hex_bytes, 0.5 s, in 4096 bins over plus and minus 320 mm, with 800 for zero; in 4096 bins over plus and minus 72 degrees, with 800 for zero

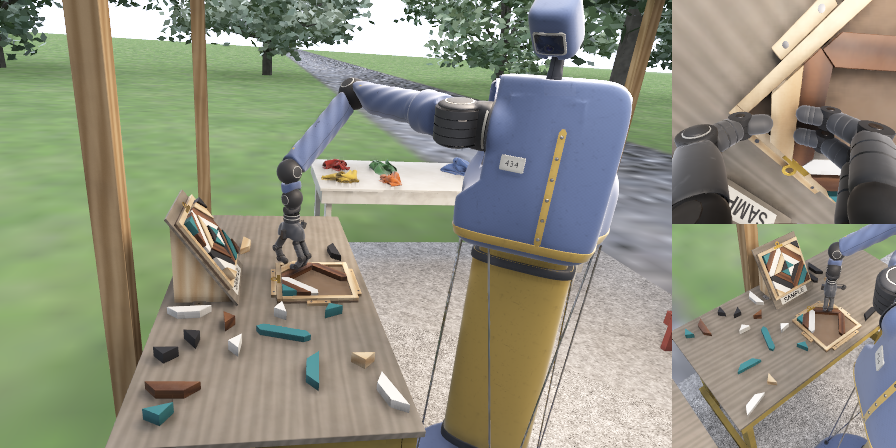R -123 784 1610, 0 100 -1, 80 -1 -60, 25, tips 0 -25 159, 15 23 160, -15 23 160. Base. Camera 1659, 2 35 94, 100 -6 0

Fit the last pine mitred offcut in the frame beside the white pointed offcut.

81A74B7B17FE80D78EC878007E2803800817803800817803800800800
